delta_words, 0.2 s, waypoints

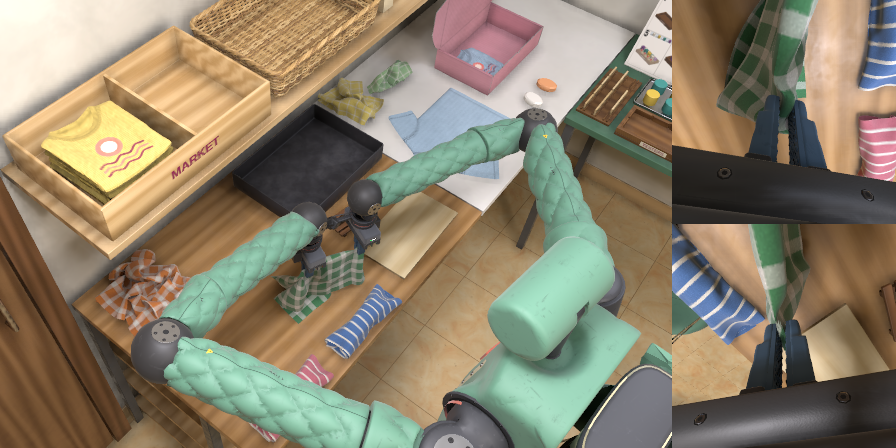R 117 1515 1077, 0 100 0, -46 0 89, 6. L -19 1514 1003, -1 100 0, 46 0 -89, 10. Base. Camera 2474, 3 80 61, 100 -4 0

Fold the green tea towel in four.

R right 6 down 2 away 10 ccw 8 close 1 L right 17 down 1 near 9 ccw 8 close 5 B500500500
